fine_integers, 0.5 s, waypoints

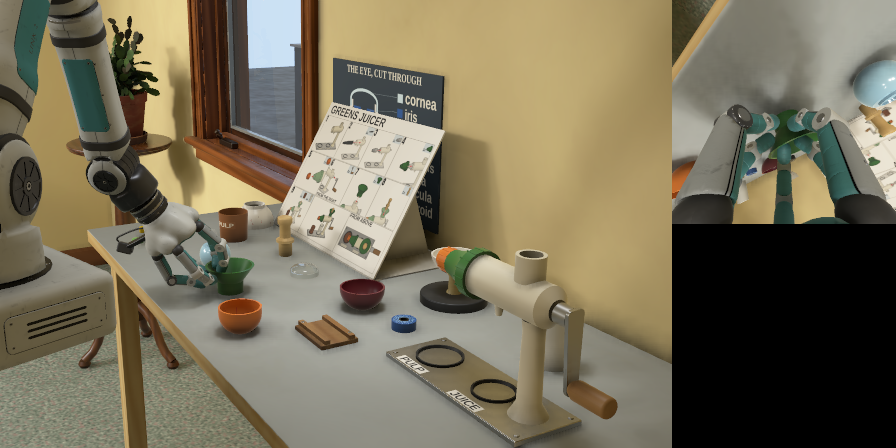R 515 166 40, 56 -23 -80, 74 -30 61, 26, tips 0 -23 145, 19 -6 144, 12 17 144, -12 16 144, -19 -6 144. Base. Camera -332 -934 532, 70 66 -28, 69 -73 0
51515,16565,3968,21241,14266,4806,2616,0,-2274,14459,1926,-645,14403,1233,1652,14388,-1159,1617,14409,-1866,-622,14415,0,0,0

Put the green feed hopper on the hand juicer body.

51500,16578,4016,21228,14268,4826,2852,0,-2162,14650,1917,-659,14631,1236,1699,14612,-1168,1675,14631,-1968,-634,14640,-1,-4,-1
